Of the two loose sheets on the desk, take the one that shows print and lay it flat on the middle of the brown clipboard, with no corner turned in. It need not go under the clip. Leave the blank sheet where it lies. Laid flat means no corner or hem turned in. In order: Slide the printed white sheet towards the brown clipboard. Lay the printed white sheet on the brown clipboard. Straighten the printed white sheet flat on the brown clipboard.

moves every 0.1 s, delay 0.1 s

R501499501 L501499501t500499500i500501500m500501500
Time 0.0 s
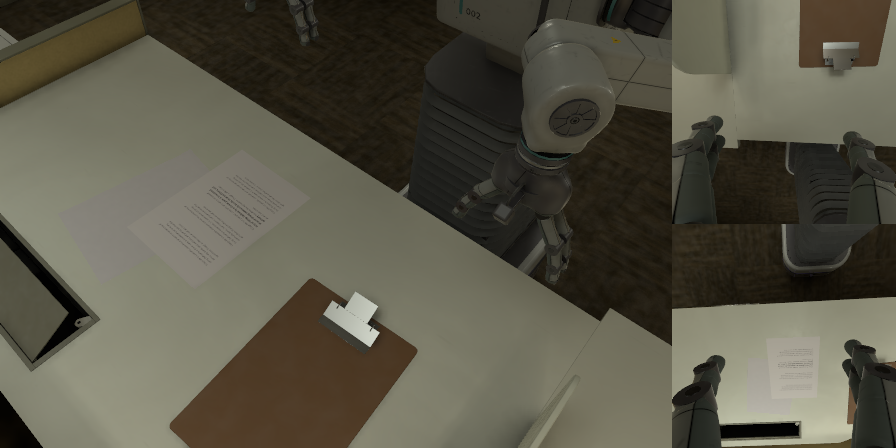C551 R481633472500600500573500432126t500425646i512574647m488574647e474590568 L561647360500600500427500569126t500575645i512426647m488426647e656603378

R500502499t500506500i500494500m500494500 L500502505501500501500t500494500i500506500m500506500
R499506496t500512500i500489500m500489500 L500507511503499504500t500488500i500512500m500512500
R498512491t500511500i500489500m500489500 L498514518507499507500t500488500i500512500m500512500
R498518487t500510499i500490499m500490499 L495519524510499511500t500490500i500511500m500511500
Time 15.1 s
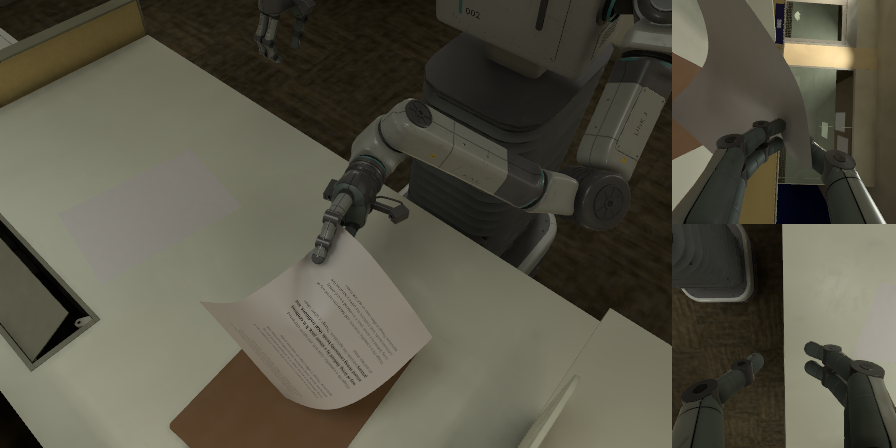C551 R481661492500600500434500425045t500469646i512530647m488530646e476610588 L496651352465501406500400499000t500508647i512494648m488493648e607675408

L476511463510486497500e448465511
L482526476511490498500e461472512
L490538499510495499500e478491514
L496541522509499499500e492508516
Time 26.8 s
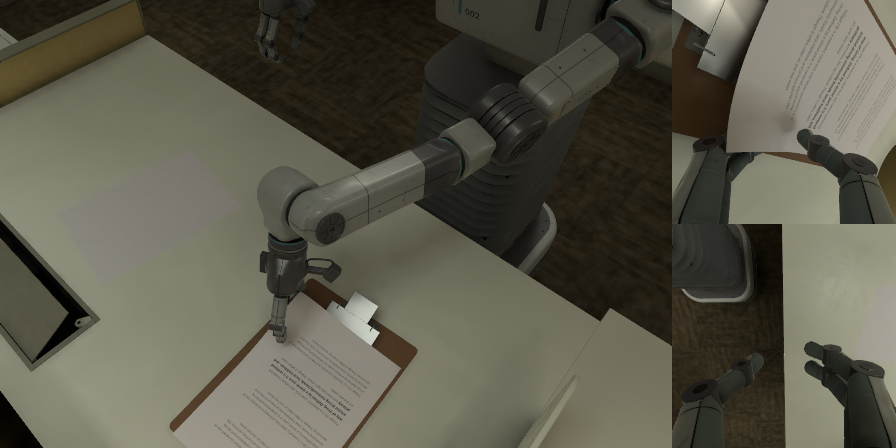C551 R482661491500600500434500425045t500469646i512530647m488530646e476610588 L484703357494594467481466408028t500523646i512478646m488478647e574643419

L501498517e499506506
L505498520e501533517
L507498525e502540523
L509494526500500501500e504534521
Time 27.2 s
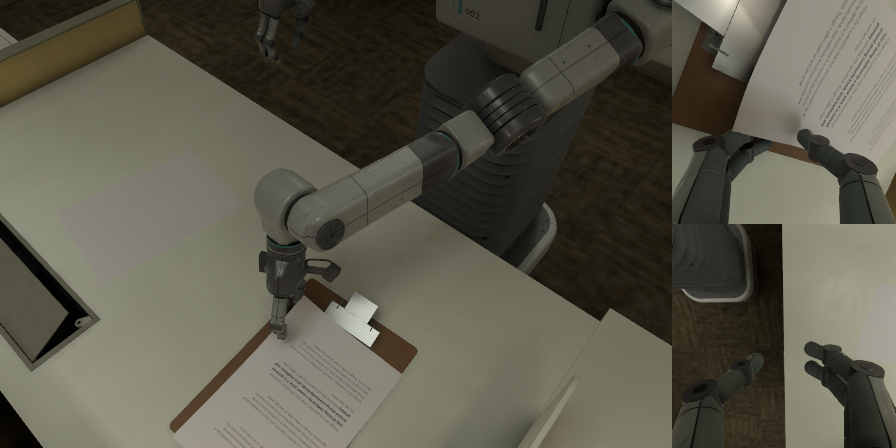C551 R482661492500600500434500425045t500469646i512530647m488530646e476610588 L484703364494596472479471407028t500523646i512478646m488478647e574652425

L509485529e504526519
L508472527e502515512
L506463523e499504507
L506460518e498497500
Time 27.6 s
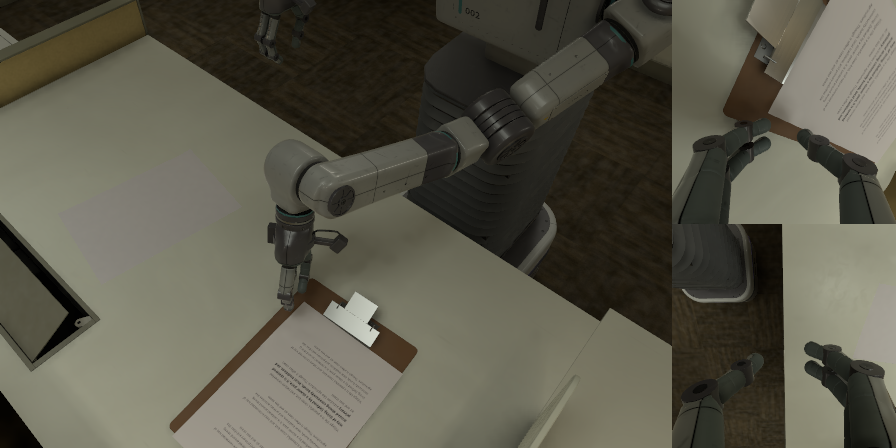C551 R482661491500600500434500425045t500469646i512530647m488530646e476610588 L487696375493596471479471407028t500523646i512478646m488478647e576661432

L504464512e497492497
L504473508e496491497
L503485504e497493498
L502493502
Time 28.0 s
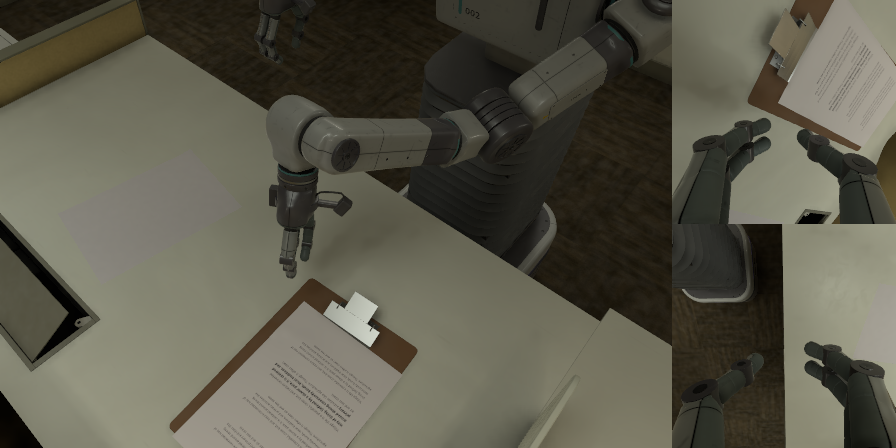C551 R482661491500600500434500425045t500469646i512530647m488530646e476610588 L488683380493596472479471407028t500523646i512478646m488478647e575660432

hold
hold
L500503491498500500500
L499507482497500501500
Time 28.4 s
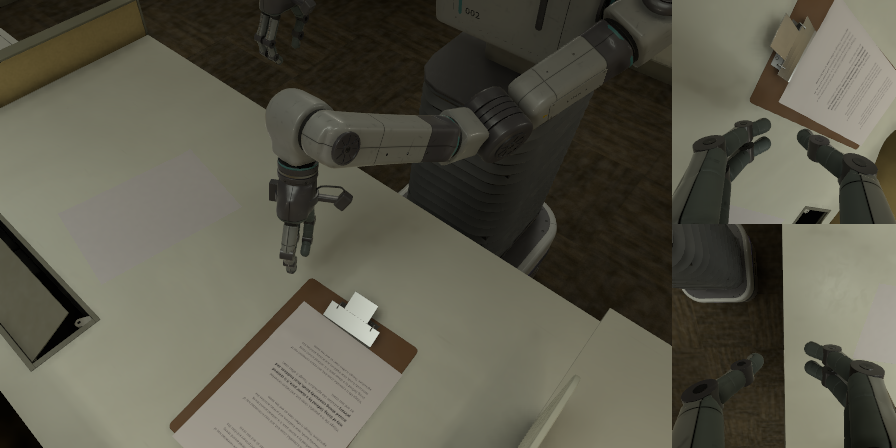C551 R482661491500600500434500425045t500469646i512530647m488530646e476610588 L488683379493595471479470407028t500523646i512478646m488478647e575659432

L498513470495500501500
L496517463493501501500
L496521459492501502500
L496523462492500502500
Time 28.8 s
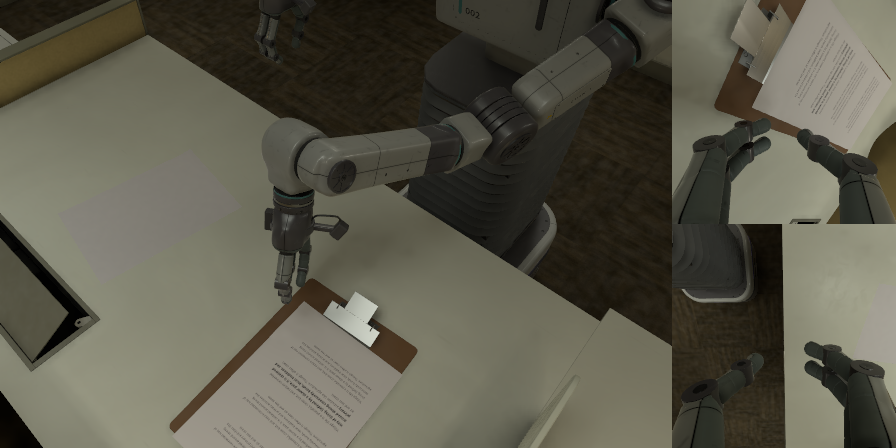C551 R482661491500600500434500425045t500469646i512530647m488530646e476610588 L485690364492593463479462410028t500523646i512478646m488478647e576656427

L498525471494500502500
L499524481496500501500
L500522489
L501514493499500501500
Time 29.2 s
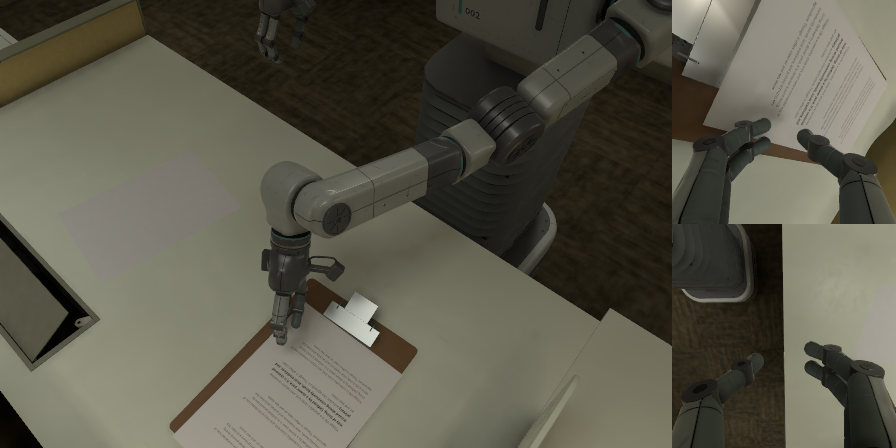C551 R482661491500600500434500425045t500469646i512530647m488530646e476610588 L484701355491590458480457412028t500523646i512478646m488478647e576651422

L502507497
L503502500
hold
hold
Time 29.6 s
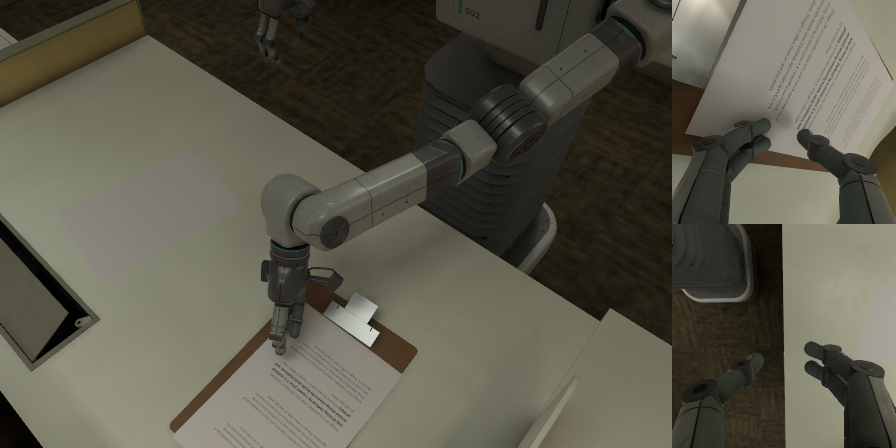C551 R482661491500600500434500425045t500469646i512530647m488530646e476610588 L484703354491590457480456412028t500523646i512478646m488478647e576651422

hold
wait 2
L504497501
hold
hold
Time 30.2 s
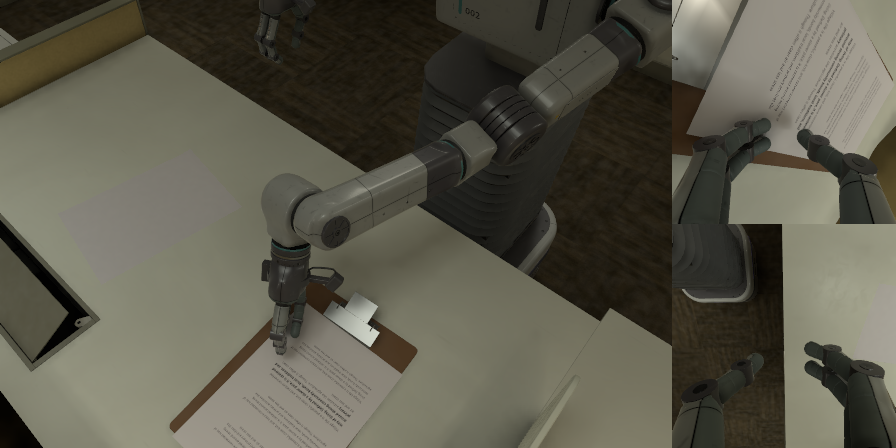C551 R482661491500600500434500425045t500469646i512530647m488530646e476610588 L484703354490590457480456412028t500523646i512478646m488478647e576652422

hold
L503499501
L503501501
L503504501
L503504501
L503502501
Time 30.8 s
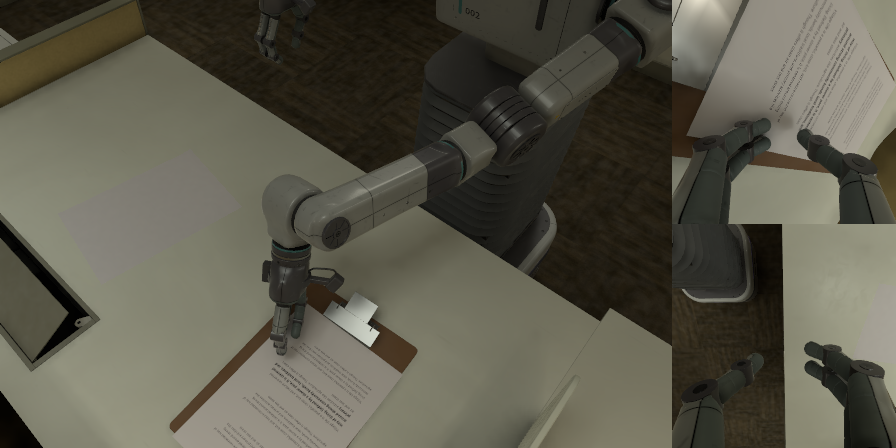C551 R482661491500600500434500425045t500469646i512530647m488530646e476610588 L484704354490590457480456412027t500523646i512478646m488479647e576652422

L503502501
hold
L502501503m500497501
L501501506500499500500i500498501
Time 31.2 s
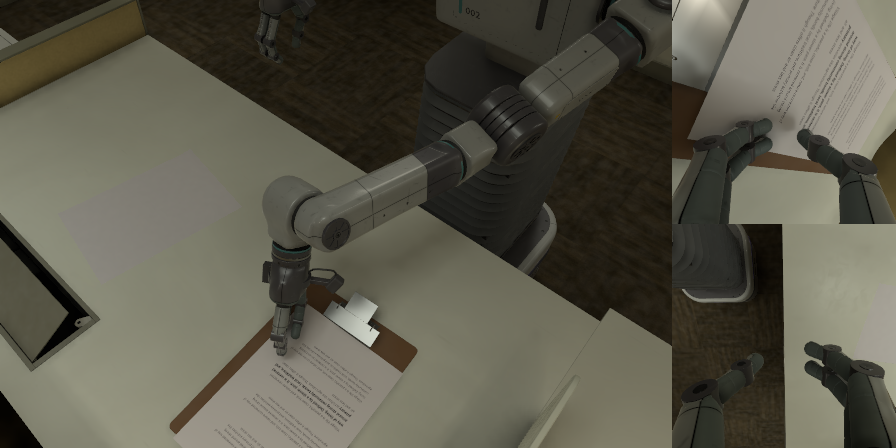C551 R482661491500600500434500425045t500469646i512530647m488530646e476610588 L484704354490590457480456412026t500523646i512480646m488480646e576651422

L500501509m500496501
L500500509500499500500i500497502
Li500496502m500495501
L502501503m500494501
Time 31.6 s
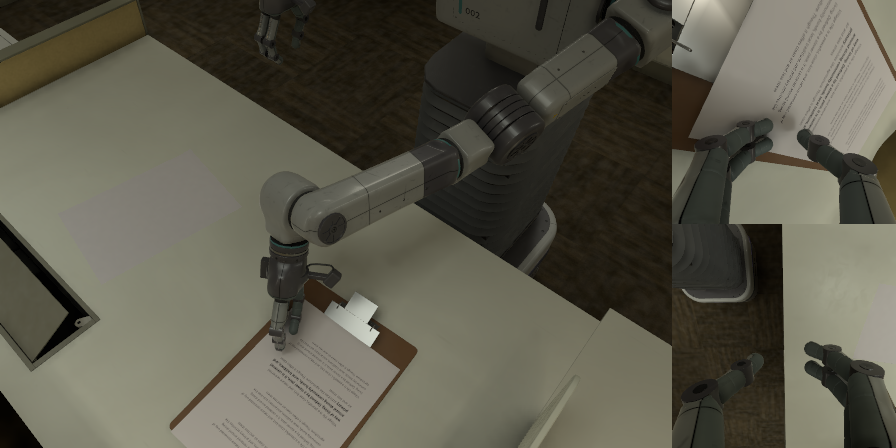C551 R482661491500600500434500425045t500469646i512530647m488530646e476610588 L483704357491590457481456412026t500523646i512480646m488480646e576652424

L503501502i500495501
hold
Lm500495502
Li500494502
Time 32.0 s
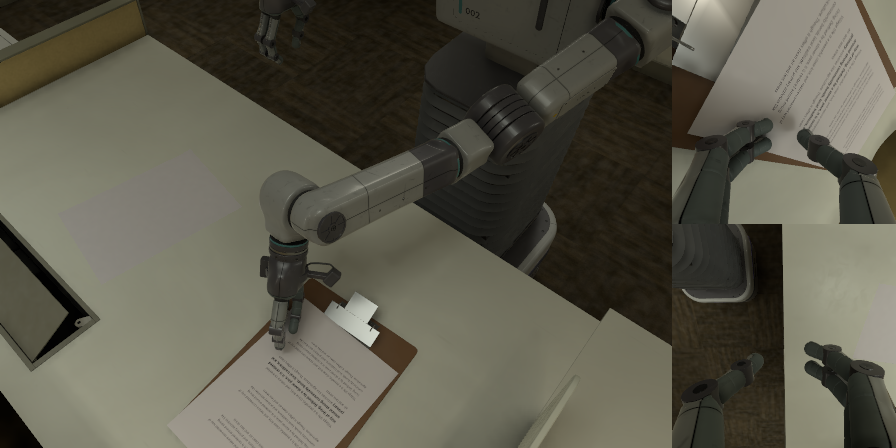C551 R482661491500600500434500425045t500469646i512530647m488530646e476610588 L483704357491590457481456412026t500523646i512480646m488479646e576652424

Lm500494502
Li500494502
L503502502
L502496501
L503491502i500493502
